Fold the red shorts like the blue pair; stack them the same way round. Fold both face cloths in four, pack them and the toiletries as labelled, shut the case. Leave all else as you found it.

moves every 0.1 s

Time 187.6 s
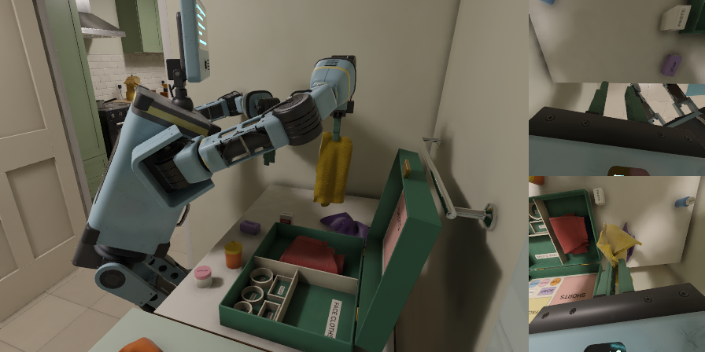C521 R560565479500600500525500597007e521536418 L508601526500600500443500418030e472551593

B500500424
B500500423
B500500424
B500500426
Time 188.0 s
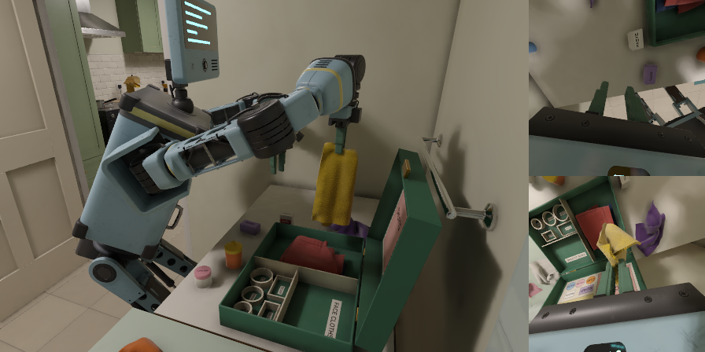C521 R554565444500600500547500588007e502536393 L515601501500600500426500433030e495551576

B500500430
B500500436
B500500443
B500500451
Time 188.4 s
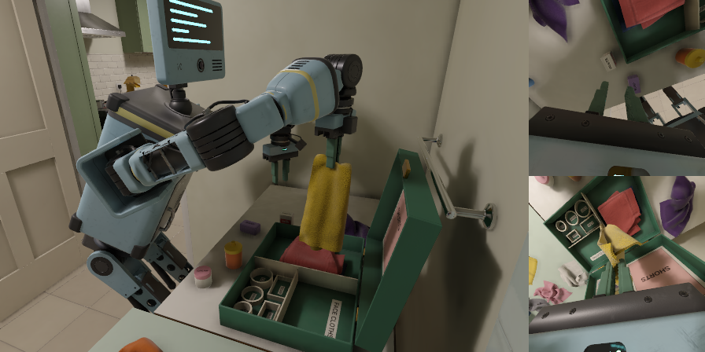C521 R543565416500600500564500577007e482536377 L516601480500600500414500449030e511551557

B500500461
B500500471
B500500483
B500500494
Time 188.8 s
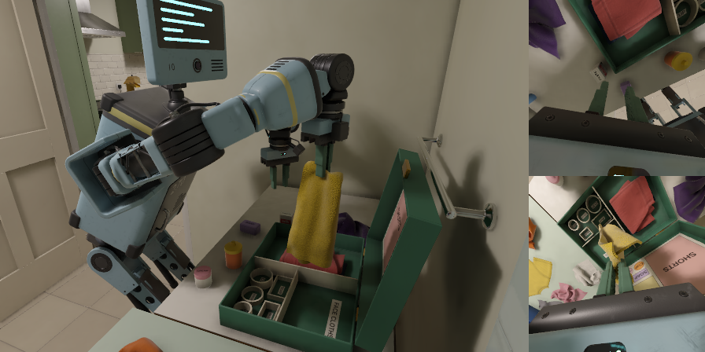C521 R536565404500600500571500571007e471536370 L514601470500600500409500458030e517551547

hold
hold
hold
hold
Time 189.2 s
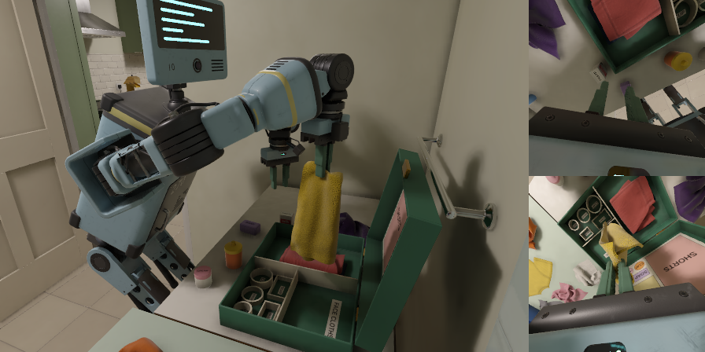C521 R536565404499600500571500571007e471536370 L515601470500600500409500458030e517551547

hold
hold
hold
hold
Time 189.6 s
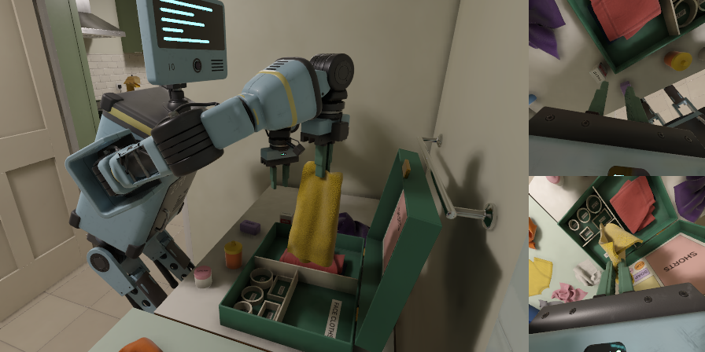C521 R536565404499600500571500571007e471536370 L514601470500600500409500458030e517551547

hold
hold
hold
hold
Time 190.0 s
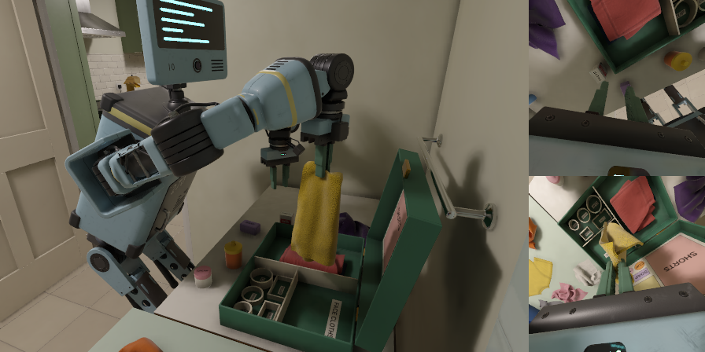C521 R536564404499600500571500571007e471536370 L514601470500600500409500458030e517551547

hold
hold
hold
hold
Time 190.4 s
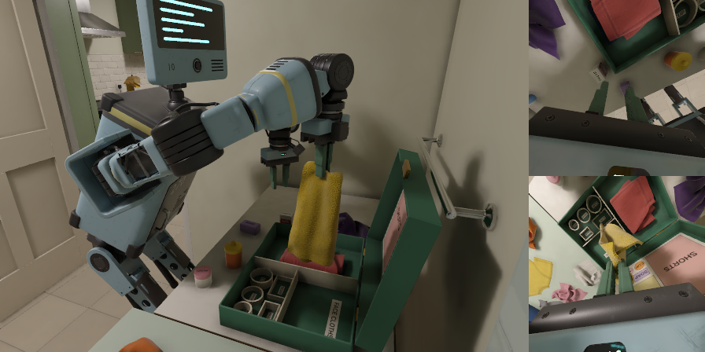C521 R536565404499600500571500571007e471536370 L514601470500600500409500458030e517551547

hold
hold
hold
hold
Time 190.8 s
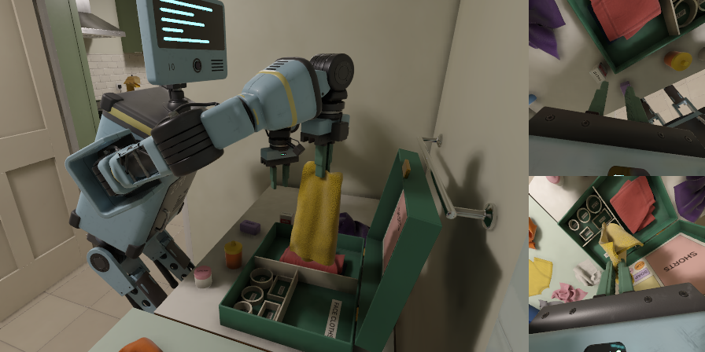C521 R536565404499600500571500571007e471536370 L514601470500600500409500458030e517551547

hold
hold
hold
hold
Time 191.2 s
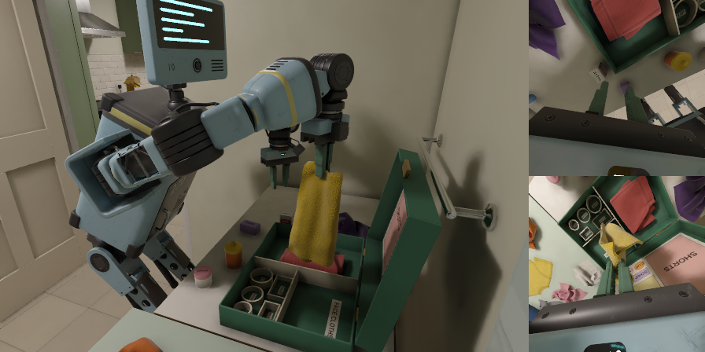C521 R536565404499600500571500571007e471536370 L514601470500600500409500458030e517551547

R500500498500499500500
R498500486500496500500e493495495
R497501473500493500500e487496489
R496501468500491499500e488501487
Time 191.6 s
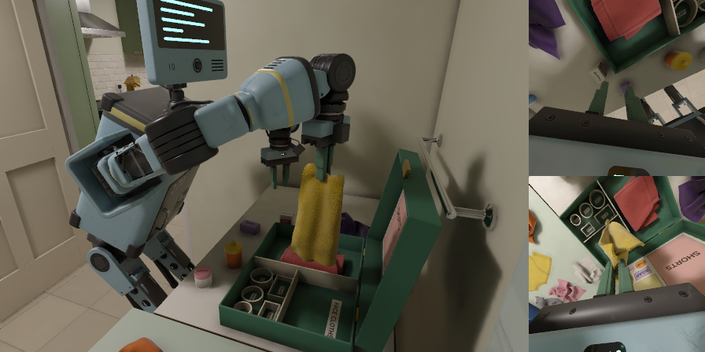C521 R535565398499600500566500575007e468535368 L515601470500600500409500458030e517551547

R496503470500490500500e490505488
R496503472500491500500
R497503474500491500500
R496504477500490500500
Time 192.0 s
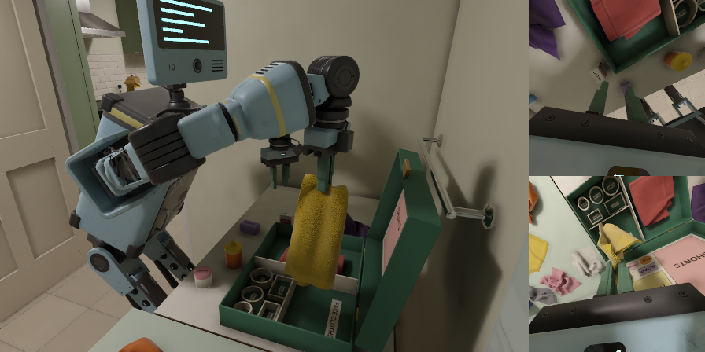C521 R534566385500600500555500583007e464538363 L515601470500600500409500458030e517551547

R496505479499490500500
R496507480499492499500
R496510480500493500500
R496513482500494500500
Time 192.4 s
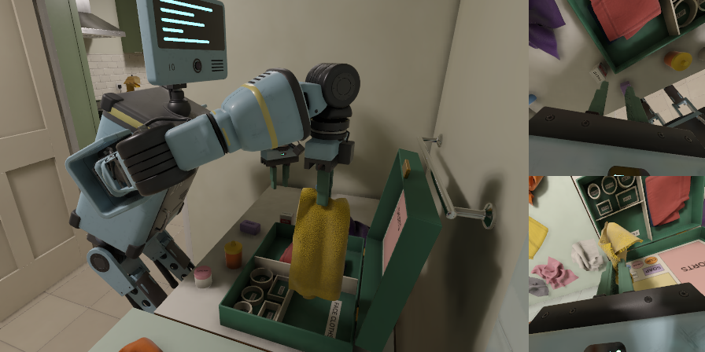C521 R532569376500600500544500590007e461541359 L514601470500600500409500458030e517551547

R496516484500494500500
R497517488500494500500
R498517492500494500500
R499515496
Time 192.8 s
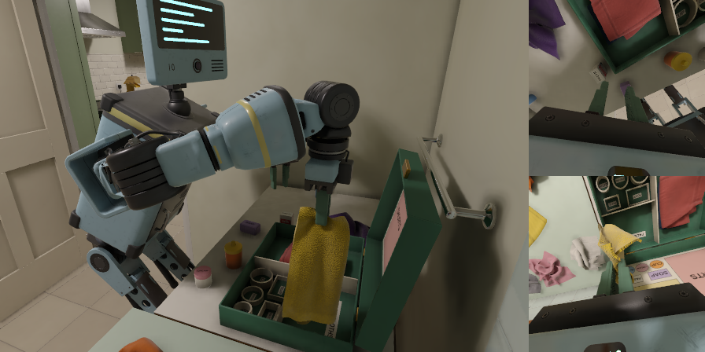C521 R531576371500600500535500594007e458545355 L514601470500600500409500458030e517551547

R499513499
R500513500
R500514500e496503497
R501514502
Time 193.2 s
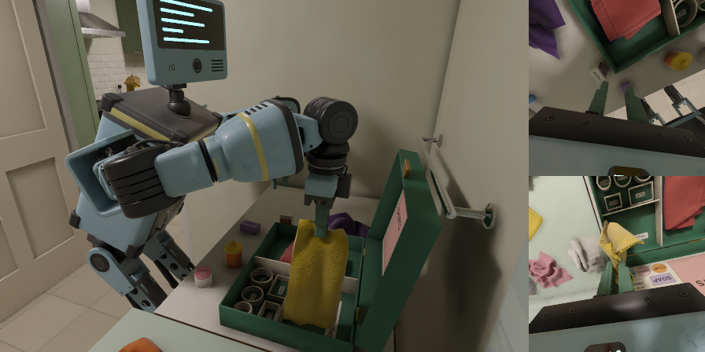C521 R531583370500600500535500594007e457547354 L515601470500600500409500458030e517551547

R502513505
R503514509
R504514511
R505515513
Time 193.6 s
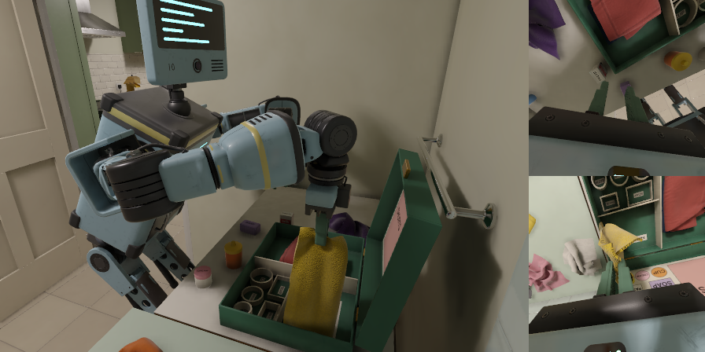C521 R532589374500600500535500594007e458549354 L514601470500600500409500458030e517551547

R505516514
R506516516
R506516517
R506516517499499500500
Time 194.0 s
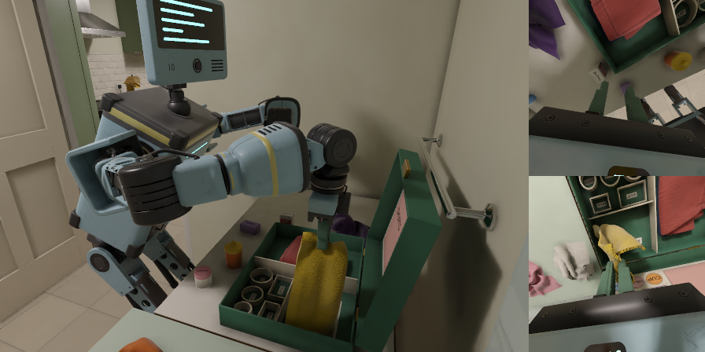C521 R534596380500600500535500594007e461552355 L514601470500600500409500458030e517551547

R506517516498500501500
R507518517497500501500
R507519517497500501500
R506518517497500501500
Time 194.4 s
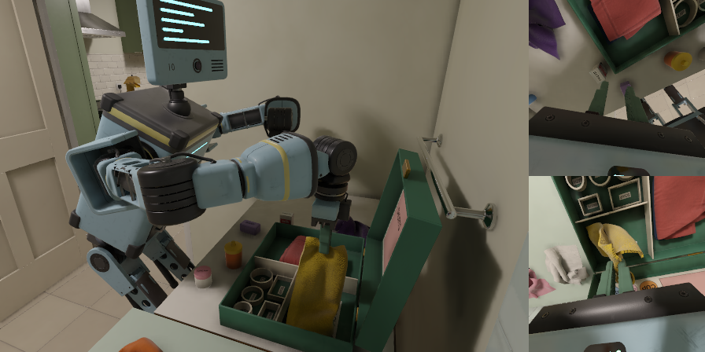C521 R537604388498600496535504594007e467554359 L514601470500600500409500458030e517551547

R506517517498500501500e512500511
R506518517e512502510
R507517517499500500500e511506509
R506517516e511512509
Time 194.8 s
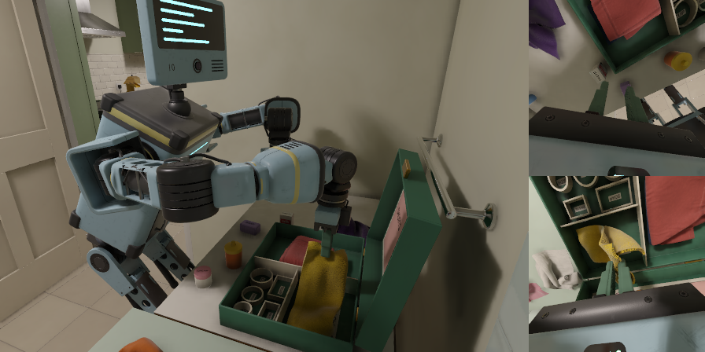C521 R540612395497600494535507594007e472556363 L514601470500600500409500458030e517551547

R506516516
R506516516
R506516515
R504509509
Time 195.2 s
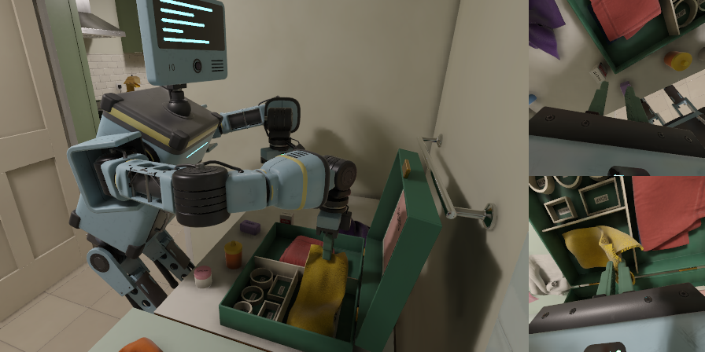C521 R542619402497600493535507594007e476560367 L514601470500600500409500458030e517551547

hold
R500500500
hold
hold
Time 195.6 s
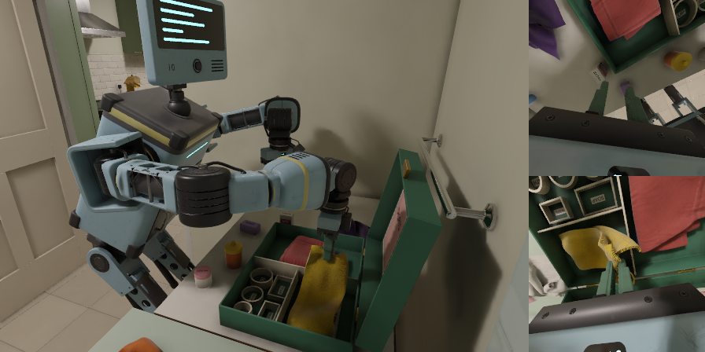C521 R543619403498600493535507594007e477560368 L514601470500600500409500458030e517551547

hold
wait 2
R500500501
R501500504
R503501509
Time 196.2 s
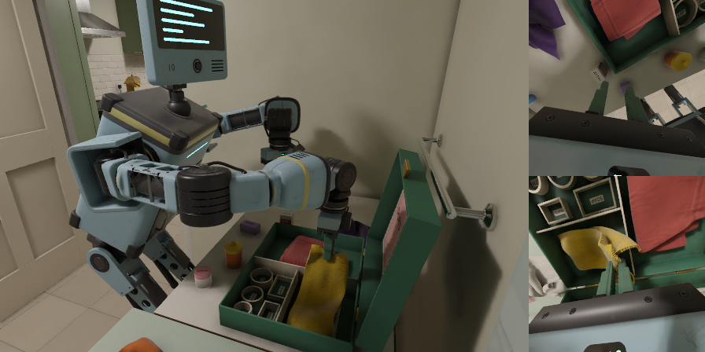C521 R543620404498600494535507594007e477560368 L514601470500600500409500458030e517551547

R504501511
R504501511
R504501510
R504501509
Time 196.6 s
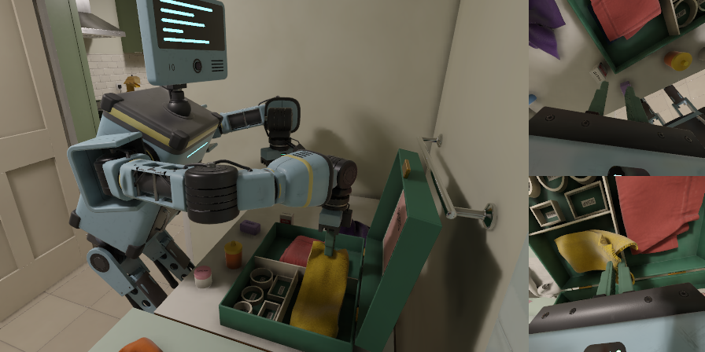C521 R545620409498600493535507594007e480561371 L514601470500600500409500458030e517551547

hold
R501500502
R500500500
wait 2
R497501491504500498500
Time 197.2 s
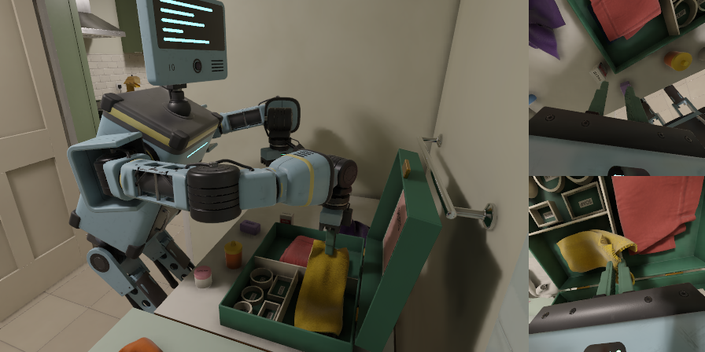C521 R545620410498600494535507594007e481561372 L514601470500600500409500458030e517551547

R494501483509500497500
R492502478511500496500
R493503479511500496500
R493507480511500496500
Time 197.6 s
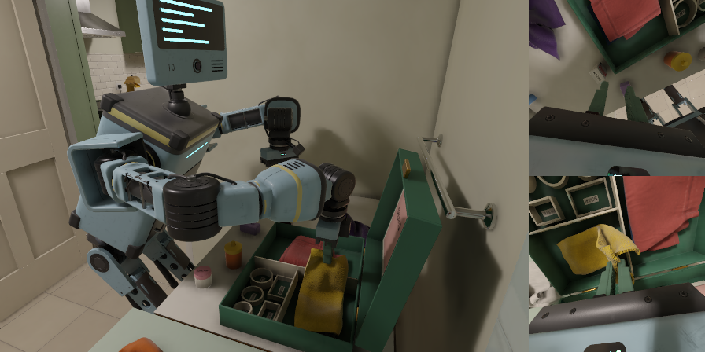C521 R542621402503600508535491593007e471564361 L514601470500600500409500458030e517551547

R493511480512500495500
R493515479512500495500
R493517480512500495500
R492519479512500496500
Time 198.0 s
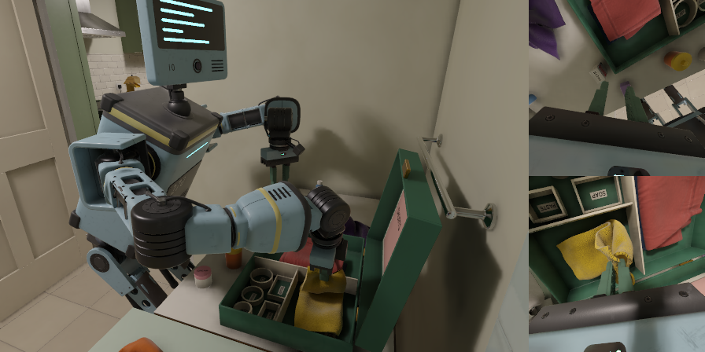C521 R539627393510596526533472590007e461570352 L514601470500600500409500458030e517551547

R492519479511500496500
R493518481511500495500
R494517482511500495500
R494515484509500497500
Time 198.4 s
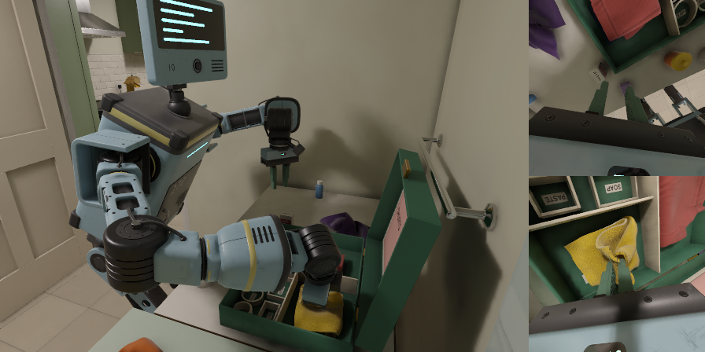C521 R536636384516589542531455584007e451577347 L514601470500600500409500458030e517551547

R495513487506500498500e490504496
R496511489505501498500
R497510490505500498500
R497509492505500498500
